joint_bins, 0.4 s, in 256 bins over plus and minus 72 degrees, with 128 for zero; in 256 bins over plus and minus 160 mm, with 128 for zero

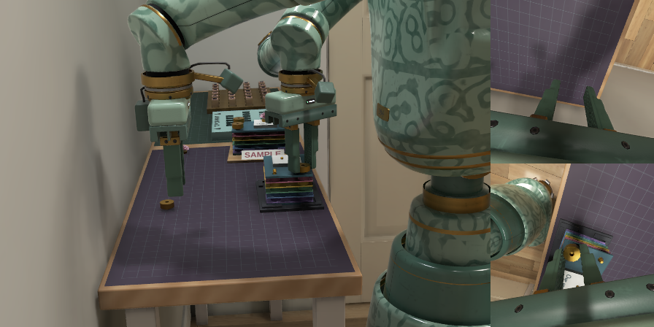R joints 58 -11 -76 90 101 -138 -153, 337 122 74, 0 0 -100, 91 41 0, 23. L joints 103 41 -113 83 121 -84 57, 551 271 112, 0 -1 -100, 14 99 -1, 36. Torso joints 319. Base. Camera 589 1147 406, -15 -94 -30, -98 17 -5

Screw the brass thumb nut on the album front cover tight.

131 128 125 127 129 133 154 0 128 128 128 128 128 128 128 83 128 128 128 128
